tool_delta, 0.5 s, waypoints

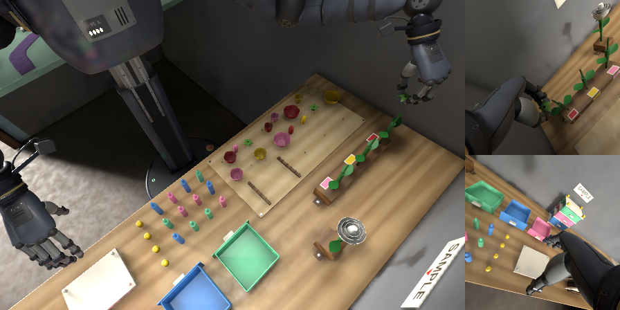R -418 528 138, 0 100 0, 54 0 -84, 96, tips 15 -12 123, 21 106 124, 4 106 125, -13 107 122, -28 104 102. L 408 521 464, -2 100 -1, -40 0 92, 13, tips 14 -28 125, 24 -56 125, 6 -56 125, -10 -43 56, -22 -42 51. Base. Camera 742, -8 85 52, 100 10 0

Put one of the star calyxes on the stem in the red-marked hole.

R500500500 L513481509499502499487t501487497i498507497m500506497r500500500l501501501 B500500500
